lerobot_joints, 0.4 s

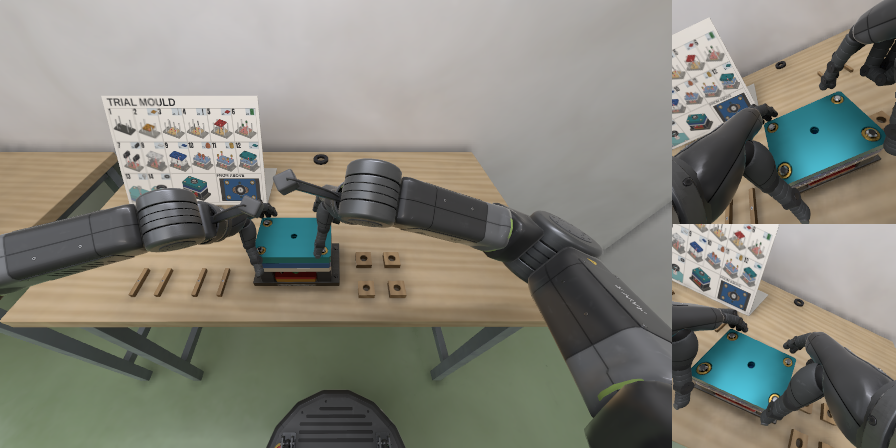R joints 72 21 -67 120 42 -95 90, 423 35 146, 0 31 -95, 100 1 0, 96, tips 15 -13 123, 24 106 124, 7 107 125, -10 40 69, -21 39 61. L joints 77 60 -79 132 50 -67 83, 421 147 105, 1 -31 -95, -100 -2 0, 96, tips 15 31 112, 21 -123 112, 4 -125 114, -12 -125 109, -29 -121 88. Torso joints 298. Base. Head 0 46. Camera 91 1 527, 67 0 -74, 0 -100 0
{"right_j1.pos": 71.9, "right_j2.pos": 21.1, "right_j3.pos": -67.3, "right_j4.pos": 120.4, "right_j5.pos": 42.4, "right_j6.pos": -95.0, "right_j7.pos": 89.6, "right_grip.pos": 100, "right_thumb_x.pos": 15.3, "right_thumb_y.pos": -12.7, "right_thumb_z.pos": 122.9, "right_index_x.pos": 23.8, "right_index_y.pos": 105.6, "right_index_z.pos": 124.2, "right_middle_x.pos": 6.6, "right_middle_y.pos": 106.7, "right_middle_z.pos": 125.0, "right_ring_x.pos": -9.9, "right_ring_y.pos": 40.4, "right_ring_z.pos": 68.7, "right_little_x.pos": -21.4, "right_little_y.pos": 38.7, "right_little_z.pos": 61.0, "left_j1.pos": 76.7, "left_j2.pos": 60.1, "left_j3.pos": -79.3, "left_j4.pos": 131.7, "left_j5.pos": 50.0, "left_j6.pos": -67.5, "left_j7.pos": 83.4, "left_grip.pos": 100, "left_thumb_x.pos": 14.9, "left_thumb_y.pos": 30.7, "left_thumb_z.pos": 112.1, "left_index_x.pos": 20.9, "left_index_y.pos": -123.4, "left_index_z.pos": 112.5, "left_middle_x.pos": 3.7, "left_middle_y.pos": -124.7, "left_middle_z.pos": 113.5, "left_ring_x.pos": -12.5, "left_ring_y.pos": -124.9, "left_ring_z.pos": 109.4, "left_little_x.pos": -29.4, "left_little_y.pos": -120.9, "left_little_z.pos": 88.4, "t1.pos": 297.8, "forward.pos": 0.0, "left.pos": 0.0, "turn_left.pos": 0.0, "pan.pos": -0.1, "tilt.pos": 45.7}

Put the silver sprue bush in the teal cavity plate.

{"right_j1.pos": 71.1, "right_j2.pos": 25.6, "right_j3.pos": -66.2, "right_j4.pos": 121.6, "right_j5.pos": 43.6, "right_j6.pos": -93.6, "right_j7.pos": 86.8, "right_grip.pos": 76, "right_thumb_x.pos": 15.3, "right_thumb_y.pos": 2.6, "right_thumb_z.pos": 124.4, "right_index_x.pos": 23.7, "right_index_y.pos": 86.6, "right_index_z.pos": 125.2, "right_middle_x.pos": 6.6, "right_middle_y.pos": 90.4, "right_middle_z.pos": 125.0, "right_ring_x.pos": -9.9, "right_ring_y.pos": 40.4, "right_ring_z.pos": 66.0, "right_little_x.pos": -21.4, "right_little_y.pos": 38.7, "right_little_z.pos": 59.7, "left_j1.pos": 79.6, "left_j2.pos": 60.7, "left_j3.pos": -77.3, "left_j4.pos": 131.7, "left_j5.pos": 54.9, "left_j6.pos": -69.5, "left_j7.pos": 81.4, "left_grip.pos": 100, "left_thumb_x.pos": 14.9, "left_thumb_y.pos": 30.5, "left_thumb_z.pos": 112.1, "left_index_x.pos": 20.9, "left_index_y.pos": -123.4, "left_index_z.pos": 112.5, "left_middle_x.pos": 3.7, "left_middle_y.pos": -125.2, "left_middle_z.pos": 113.2, "left_ring_x.pos": -12.6, "left_ring_y.pos": -125.3, "left_ring_z.pos": 108.9, "left_little_x.pos": -28.9, "left_little_y.pos": -120.1, "left_little_z.pos": 88.5, "t1.pos": 297.8, "forward.pos": 0.0, "left.pos": 0.1, "turn_left.pos": 0.0, "pan.pos": 0.0, "tilt.pos": 45.7}
